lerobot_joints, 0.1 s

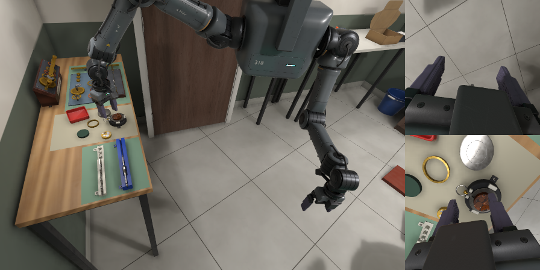R joints -38 133 -65 98 21 25 -124, 169 -712 915, 0 0 -100, -87 49 0, 54. L joints 14 -1 -5 87 2 -101 4, 510 207 769, 0 0 -100, 0 -100 0, 94. Torso joints 418. Camera 926 -332 1566, -70 5 -71, -1 100 9
{"right_j1.pos": -37.8, "right_j2.pos": 133.4, "right_j3.pos": -65.5, "right_j4.pos": 98.3, "right_j5.pos": 20.6, "right_j6.pos": 25.2, "right_j7.pos": -124.0, "right_grip.pos": 57, "left_j1.pos": 13.7, "left_j2.pos": -0.9, "left_j3.pos": -5.2, "left_j4.pos": 87.4, "left_j5.pos": 1.7, "left_j6.pos": -101.2, "left_j7.pos": 3.7, "left_grip.pos": 100, "t1.pos": 418.0}

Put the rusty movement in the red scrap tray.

{"right_j1.pos": -36.0, "right_j2.pos": 135.4, "right_j3.pos": -66.2, "right_j4.pos": 104.0, "right_j5.pos": 19.4, "right_j6.pos": 22.1, "right_j7.pos": -121.0, "right_grip.pos": 57, "left_j1.pos": 13.8, "left_j2.pos": -1.0, "left_j3.pos": -5.2, "left_j4.pos": 87.4, "left_j5.pos": 1.7, "left_j6.pos": -101.1, "left_j7.pos": 3.7, "left_grip.pos": 100, "t1.pos": 418.0}
